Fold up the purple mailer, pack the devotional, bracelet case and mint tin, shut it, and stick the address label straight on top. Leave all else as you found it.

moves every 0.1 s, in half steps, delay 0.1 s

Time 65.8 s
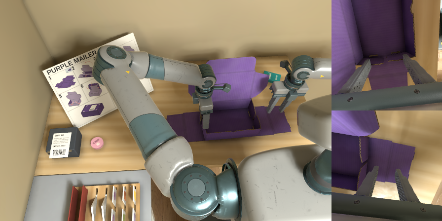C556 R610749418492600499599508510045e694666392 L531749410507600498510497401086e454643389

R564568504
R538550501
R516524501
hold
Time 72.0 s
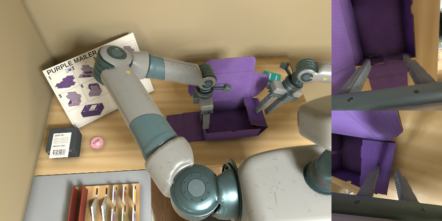C556 R589748417464593497593536509054e690672394 L531749410507600498510497401086e454644389

R468536495504500454500e381490572
R494540498504500452500
R504542500504500458493
R508546500503500470500
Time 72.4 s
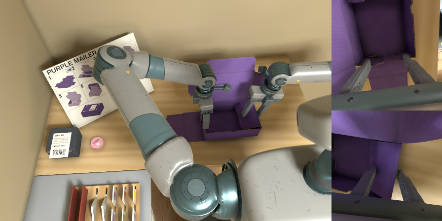C556 R583754416486599498599514509057e674671403 L531749410507600498510497401086e454644389

R510550500503500482493
R516540501
R520526499500500498481
R522508501
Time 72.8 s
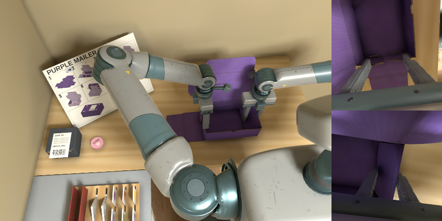C556 R585762417501600500600499509033e667674406 L531749410507600498510498400086e454643389

R518502499500500500490
R516500499500500498490
R514498499500500496490
R512496500500500496490
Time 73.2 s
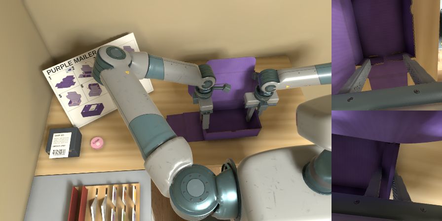C556 R587762417498600500600502509022e669674405 L531749410508600498510497400086e454644388

R510494500500500496490
R508494500500500496491
R506494500500500496492
R506496500500500496492
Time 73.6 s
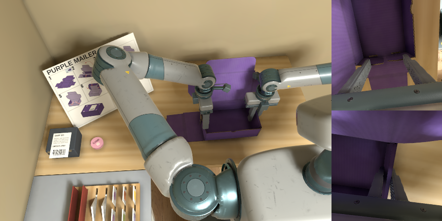C556 R587762417499600500600501509014e670673405 L531749410507600498509497400086e454644389

R504498500500500498493
R500498500500500498495
R500500500500500498495
R500510500500500498495
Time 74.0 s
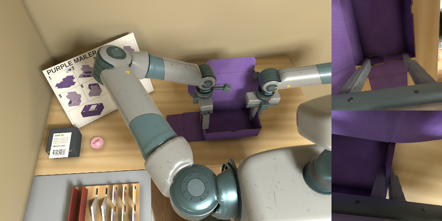C556 R588762417500600500600500509009e670673405 L531749410507600498510497400086e454644389

R500522500
R498526500
R500530500
hold
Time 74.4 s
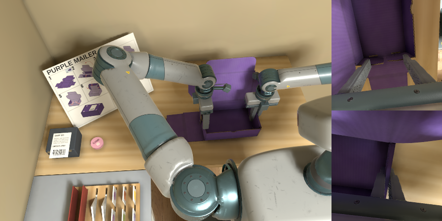C556 R588762417501600500600499509009e669674405 L531749410507600498510497400087e454644389

hold
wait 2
R500514498
R500504498500500500517
R498500498
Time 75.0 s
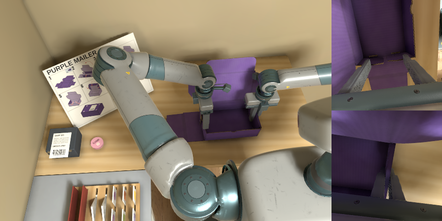C556 R588763417501600500600499509010e669674405 L531749410507600498510497400086e454644389

hold
hold
R500490498
R500460498
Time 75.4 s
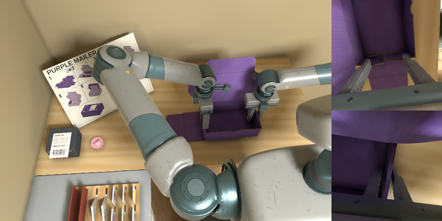C556 R588763417501600500600499509026e669674405 L531749410507600498510498400086e454644389

R500426500
R500402500
R500404498
R496434498
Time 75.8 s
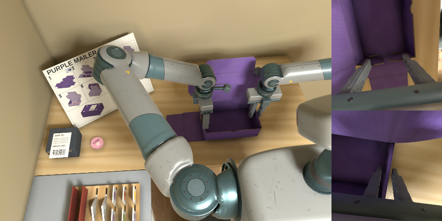C556 R588750417500600501600500509026e670665406 L531749410507600498510498400086e454644389

R492472498498500500474 L498508496
R492502498e490496504 L494486500e502486498
R496516498 L488462502500494500500
R498522498 L474458495500462500500
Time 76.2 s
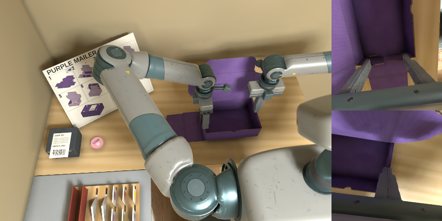C556 R587745417500600500600500509000e669663407 L530748410507600498510497401087e453641388

R500526496 L459470480498428498477
R500532496 L441488474496404498500e438498456
R500534498 L433496474496396498469e438502452
R502534498 L433508484494394500500e446512456
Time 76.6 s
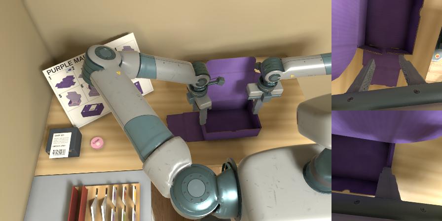C556 R586748417500600500600500509000e669665407 L522743407508600500551496414050e443639381

L438520494492392502503e455518464
L440528504490392502500e465524471
L442532510492396502506e469526473
L442536510492406502500e473528475
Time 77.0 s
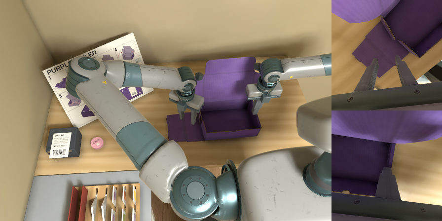C556 R586748417501600500600499509000e669665407 L511747406507600501593493465051e436643374

L440544510494420502504
L440558506496448502500
L444568502
L462552499
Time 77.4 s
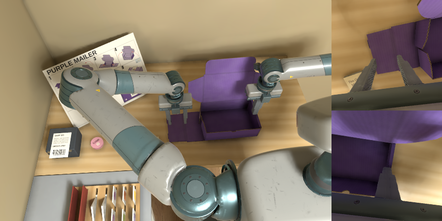C556 R586748417501600500600499509000e669665407 L501754407506600501600494507055e432647371

L482526499
hold
L502500500
hold
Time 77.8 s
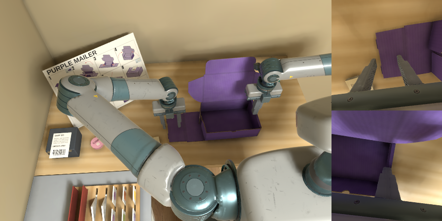C556 R586748417501600500600499509000e669665407 L496761407506600501599494509055e430651368

hold
hold
L504500502
L504500504
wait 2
